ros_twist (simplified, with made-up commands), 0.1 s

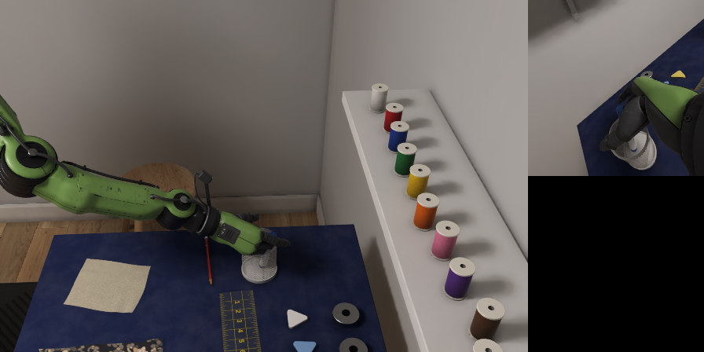R 436 -720 129, 84 -2 -55, -8 -99 -9, 57, tips 15 -4 125, 15 94 125, 7 44 74, -10 41 66. Camera -244 -1318 980, 59 53 -61, 67 -74 0

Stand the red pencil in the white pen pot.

twist: {linear: {x: -0.053, y: -0.005, z: 0.043}, angular: {x: -0.29, y: 0.28, z: 0.39}}
gripper: {position: 0.043}
thumb: {thumb_x: -0.003, thumb_y: 0.017, thumb_z: -0.038}
index: {index_x: 0.000, index_y: -0.049, index_z: -0.082}
middle: {middle_x: 0.000, middle_y: 0.000, middle_z: 0.000}
ring: {ring_x: 0.000, ring_y: 0.000, ring_z: 0.000}
